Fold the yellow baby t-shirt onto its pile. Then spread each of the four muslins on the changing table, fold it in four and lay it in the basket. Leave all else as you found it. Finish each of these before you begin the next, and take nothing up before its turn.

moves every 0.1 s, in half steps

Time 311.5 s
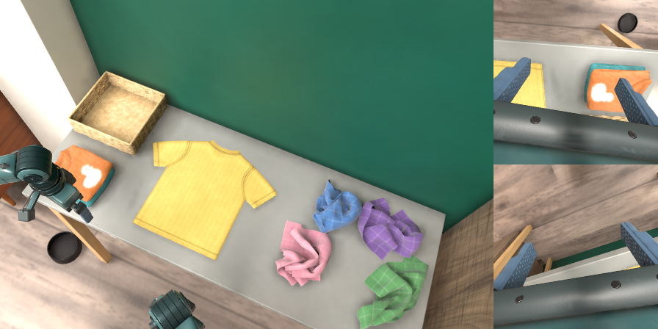C561 R478753283500600501416499554110e522711223 L405739350500600499415500553110e334694333

hold
E496510
E487535
E476567
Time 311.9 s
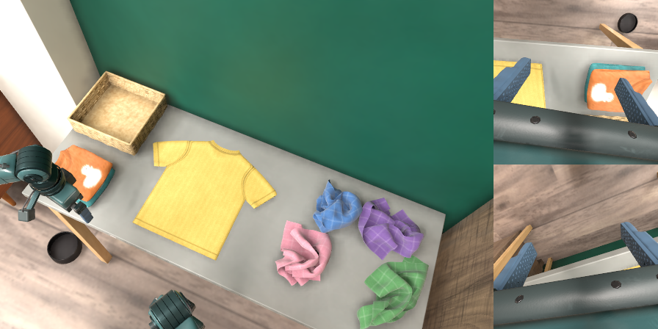C561 R478753283500600501416499554110e522711223 L405739350500600499415500553110e334694333

E467593
E464602
E469590
E479559
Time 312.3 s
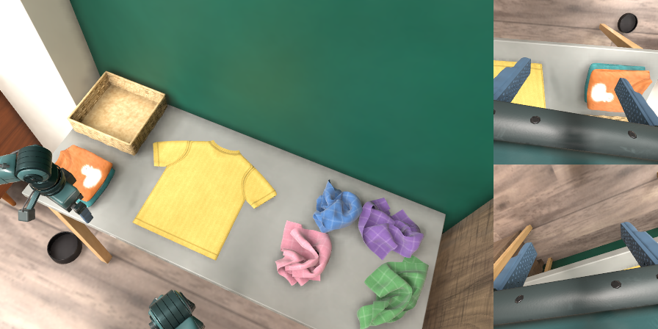C561 R478753283500600501416499554110e522711223 L405739350500600499415500553110e334694333

hold
hold
hold
hold
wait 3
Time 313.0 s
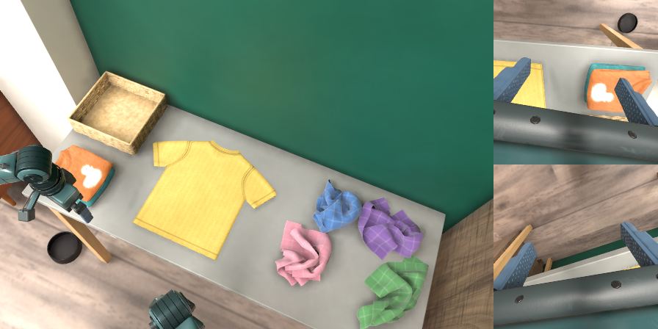C561 R478753283500600501416499554110e522711223 L405739350500600499415500553110e334694333

B505499502
B515498504
B527498508
B537497511
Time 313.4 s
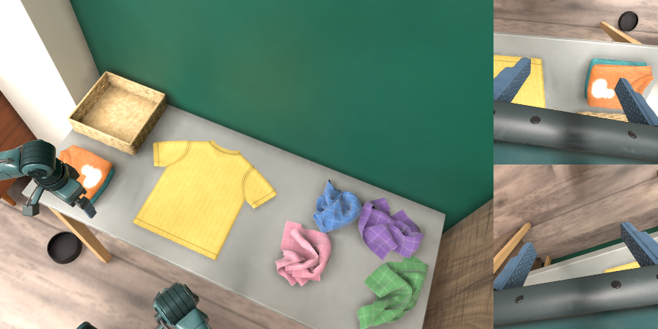C561 R481753288500600501415499553110e526711229 L407739355500600500415500552110e336694337

B546496514
B554494516
B560494518
B564494519
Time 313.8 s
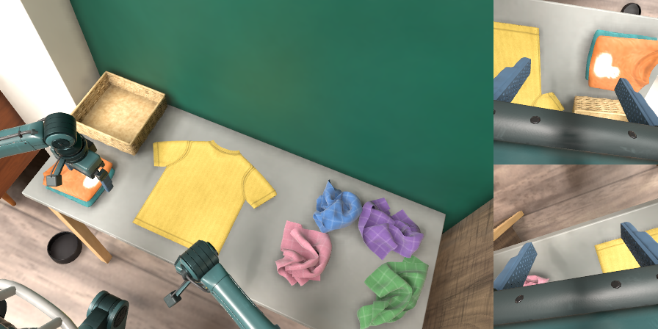C561 R491753311500600501413499549110e539711254 L415739373500600499412500548110e344694352

B566494519
B565494519
B563495519
B559495518
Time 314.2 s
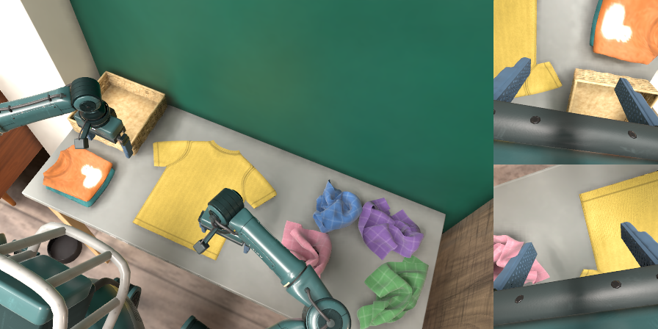C561 R503753339500600500410499544110e554711285 L423739398500600499410500543110e354694372

B553495516
B545495513
B536496511
B525498508
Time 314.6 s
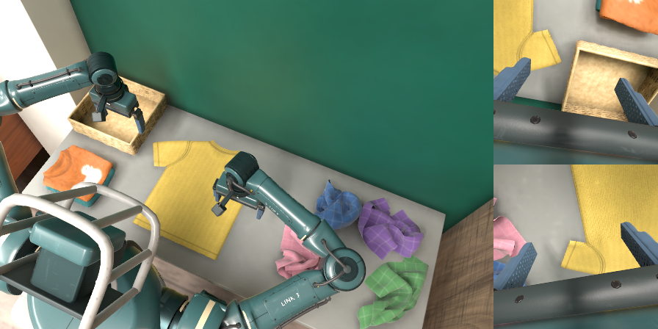C561 R511753360499600500408499540110e564711308 L428739415500600499408500539110e360694386

B515499505
hold
hold
hold
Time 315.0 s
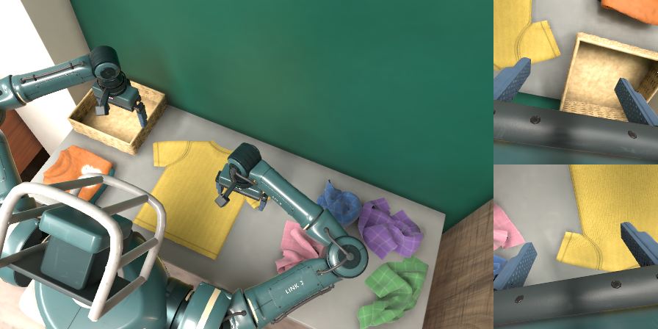C561 R512753364500600500408499539110e565711313 L429739418500600499408500538110e361694389

hold
hold
E500495
E500476
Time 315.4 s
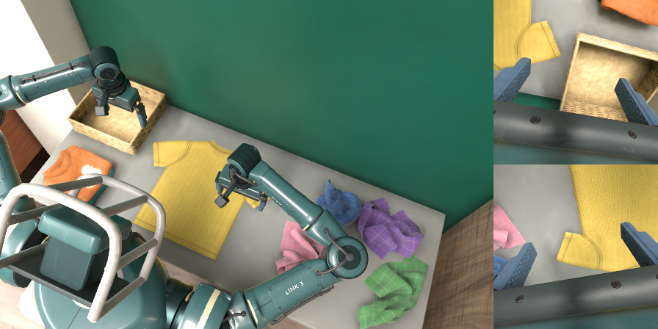C561 R512753364500600501408499539110e565711312 L429739418500600499408500538110e361694389

E500451
E500435
E500440
hold
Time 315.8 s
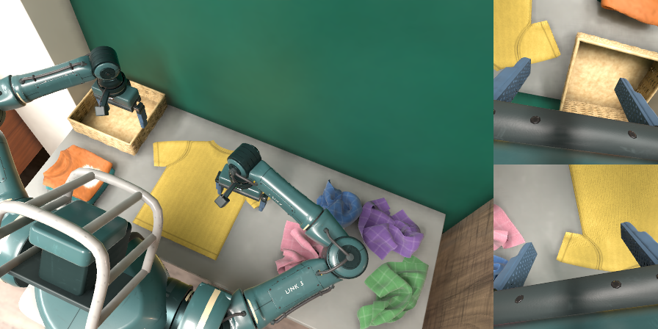C561 R512753364500600501408499539110e565711313 L429739418500600499408500538110e361694389

hold
hold
hold
hold
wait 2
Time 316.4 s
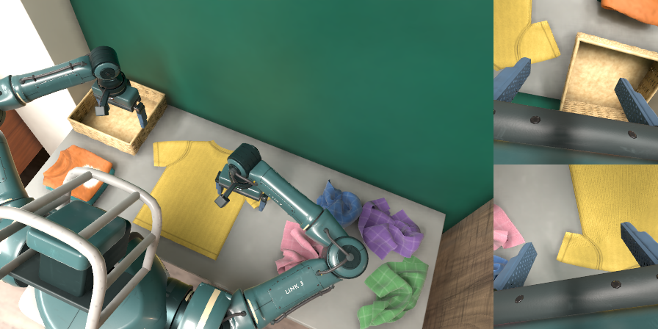C561 R512753364500600501408499539110e565711313 L429739418500600499408500538110e361694389

R505502502500506500490 L521508467500500500490
R509506507500512500481 L543518436500500500481
R512508508500514500500 L552520424
R512508508500512500481 L551520426500500500487
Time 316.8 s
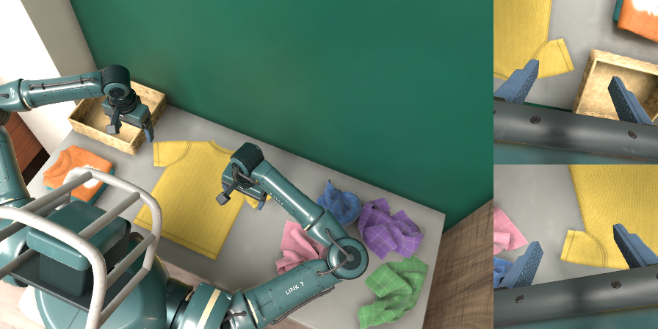C561 R514754365500600500412499547088e566711312 L438742405500600500408500538087e364693390

R512510508500512500500 L551522426e535484505
R513510510499514498491 L551524426500502500492
R513510510499514498500 L550524429
R513512510500514500493 L550524429499500498492
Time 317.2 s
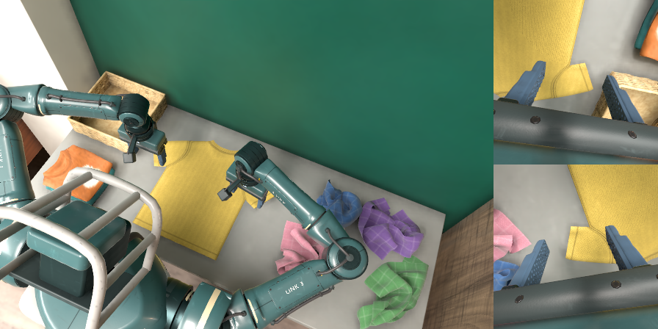C561 R516757367500600500417500555070e566712312 L449747390499600500408499539071e373690391

R515514509500514500500 L551524431
R515512509500512500493 L551524431499500498493e560486503
R514512512500514500500 L552526433e565486501
R514514512500514500493 L552526433500500500493e569488499
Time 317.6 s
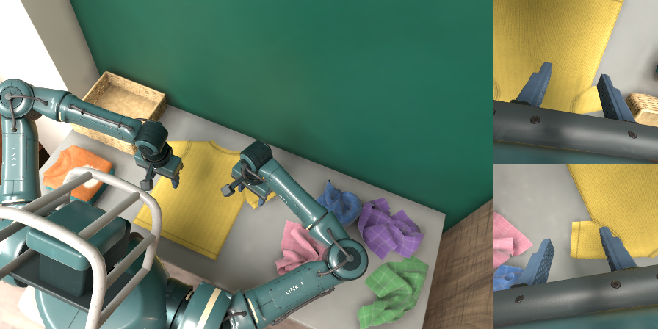C561 R520759370500600500423500564056e566714312 L460753375500600500408500538056e386687392

R514516513500514500500 L554526432e576492496
R516516513500516500493 L556526431498500501494e579496493
R519516514500516500500 L558528428e586498488
R520518516502518499494 L560528427499500498494
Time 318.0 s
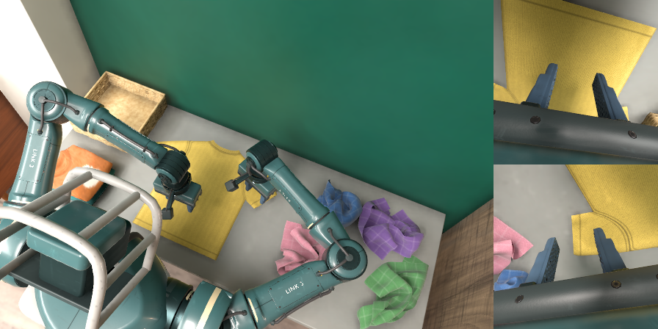C561 R523763373500600500431500573042e566715312 L473759359499600500408499538043e405686390

R520520517502518499500 L560528427
R520520517500516500495 L559530429499502498495
R518522516500514500500 L555530435
R515522515500514500497 L549530442500500500496
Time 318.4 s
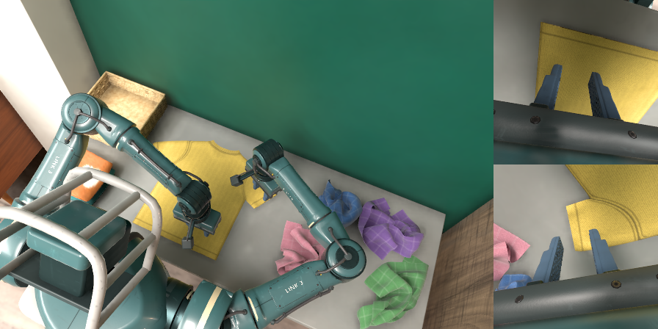C561 R527768376500600500441500580032e566717312 L485765345500600500408500539032e424688384

R512524512500510500500 L540532455e557510471
R508524509500506500500 L531534465
R506526508 L524534475499500498500
R502528506 L519534483499500498496
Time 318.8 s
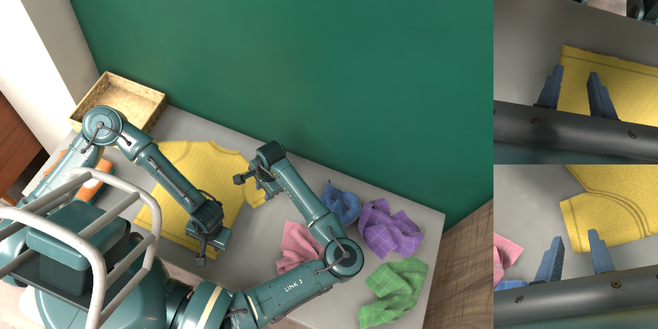C561 R529773379500600499444500583032e566719313 L492772337500600500408500539028e435691379

R502530504 L513536490
R502530504502500499497 L508534492
R501520502 L503520497
hold
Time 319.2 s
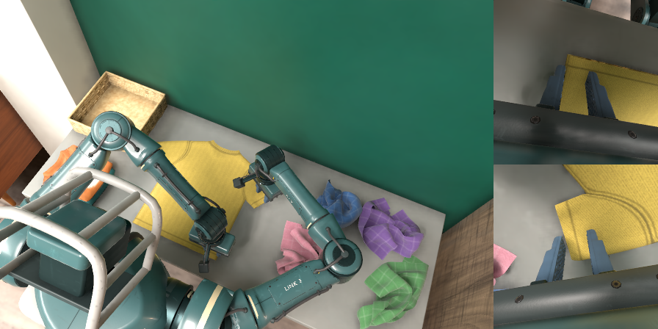C561 R529778379500600500444500583029e566722314 L493778336500600500408500539028e438695378

L500500500
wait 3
R500504500 L498506501
R498510501 L499512503
R498514501 L499514503
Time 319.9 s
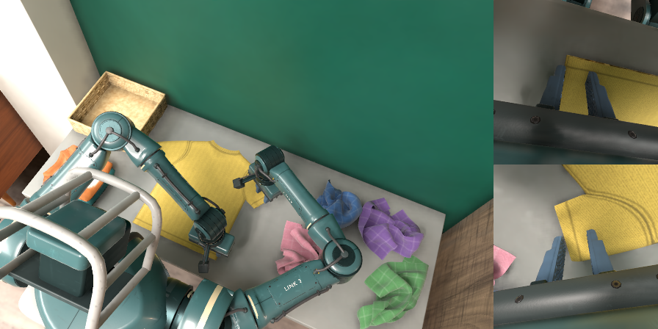C561 R529779379500600500444500583029e566722314 L493779336500600500408500539028e438695378

R499514503 L501512502
R499512503 L498512501
R499512503 L498512501
R498512501 L498512501
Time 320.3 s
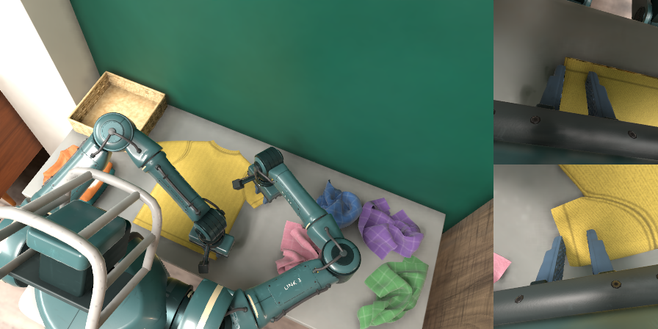C561 R529782380500600500444500583029e566724314 L493782337500600500408500539028e439697378

R498512501 L499512503
hold
R500510500
hold
hold
R500508500 L501502502
R500504500 L501504502
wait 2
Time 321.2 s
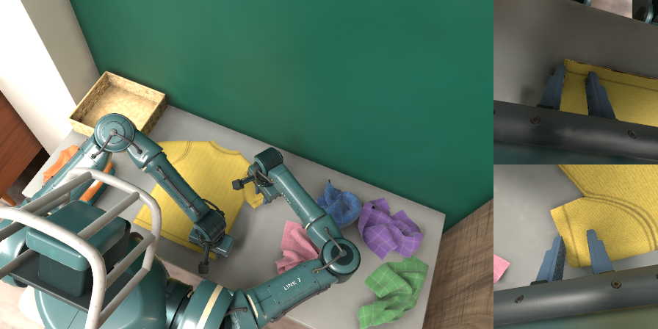C561 R529782380500600500444500583029e566724314 L493784337500600500408500539028e439698379

R497504503500500500490 L498504501500500500490
R496504506500500500490 L494504502500500500490
R494504507500500500490 L495502504500500500490
R496504506498500501490 L495504504500500500491
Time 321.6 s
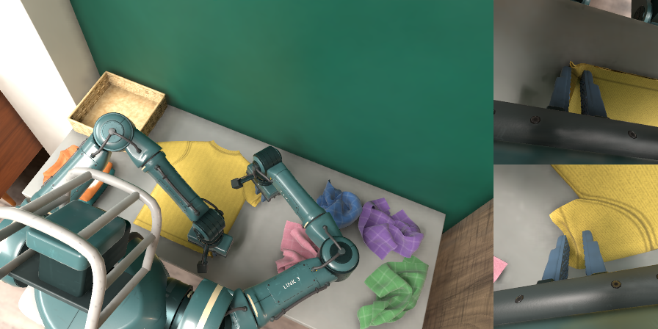C561 R528782381500600500444500583015e565724315 L492784337500600500408500539010e439697379

R496504506 L494504502
R498504505500500500496 L494504502500500500497
R497504503
R497504503 L496504502
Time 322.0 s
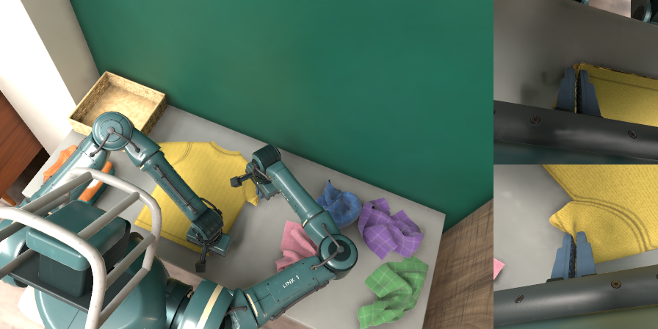C561 R528782382500600500444500583005e564724317 L491784338500600500408500539004e438697380

R497504503
L496504502
R499504503 L496504502500500500490
hold
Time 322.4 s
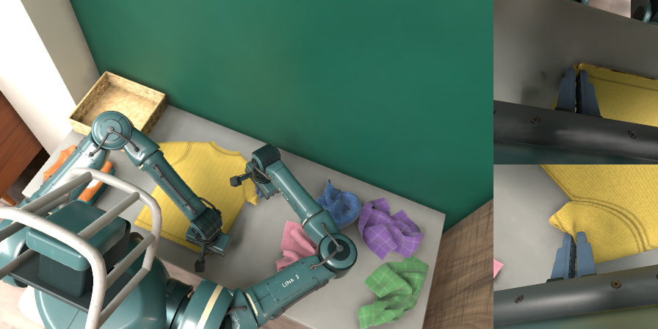C561 R527782382500600500444500583005e564724317 L491784338500600500408500538004e437697380

hold
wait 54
R494490502498496496500 L498498501498500496500e491492504
R491474504496492491500 L496492502497500493500e483488507
R485466506495490489500 L496488502495500489500
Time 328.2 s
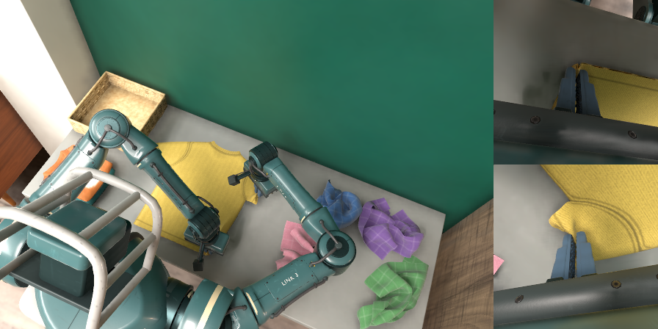C561 R526780383503600499442503581005e563722319 L490783338503600499408503538004e436696381

R483466507495488489500e481472527 L498486501495502489500
R483470507493486490500 L498488501495500489500
R480472509493484488500 L496490502495500487500
R476474510493482488500 L495490504494500485500
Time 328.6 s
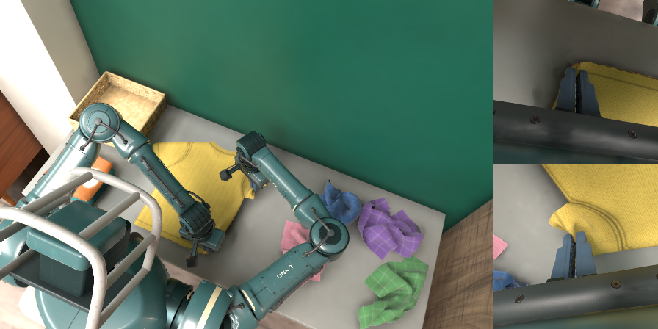C561 R523773384512599495435512575005e558717325 L489780338512599495409513538004e430694384

R471476512493478488500 L491490504492500486500
R465478515493474488500 L489490505491500484500
R460478519495470487500 L487492505493500483500
R458480518495468487500 L483494507493500483500
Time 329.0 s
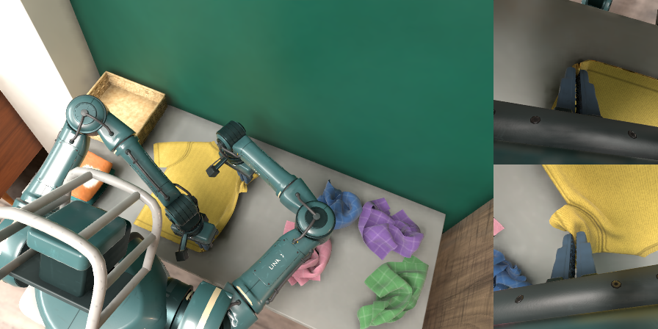C561 R515768387523597493423522560005e551713334 L487778339524597490411526537004e422694388

R456484519492468486500e451472538 L483494507492500482500
R456488519492470486500e448464535 L485494506492500482500
R458492518492472486500e447472533 L485496506493500483500
R461498516495474487500e449486533 L487500505493500483500
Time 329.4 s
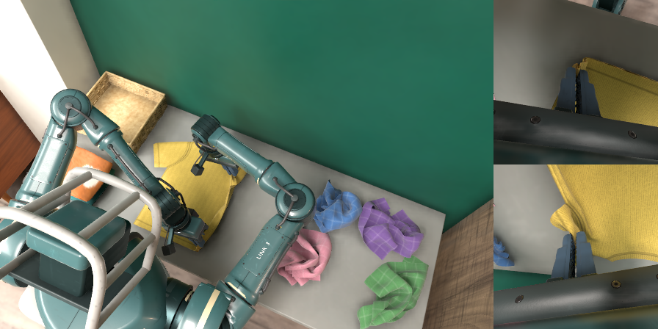C561 R506765391534594494415534539005e539707342 L484777341536592485415539536004e412695393

R465502515495476487500e451484527 L489502505493500483500e461510514
R467506514495478487500e447478524 L490502507493500483500
R465508515494478485500e447486523 L490500507494500485500
R467510514494478485500 L487500505494500485500
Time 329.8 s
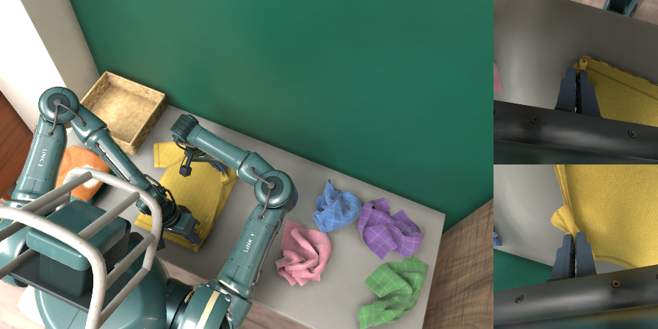C561 R498766395545589497413544523005e528704347 L481777342547586480421551533004e403699396

R467514514494478485500 L489502505494500485500
R467518514496480484500 L489504505494500485500
R469522513496480484500 L489506505494500485500
R469524513496480484500 L490506507494500485500
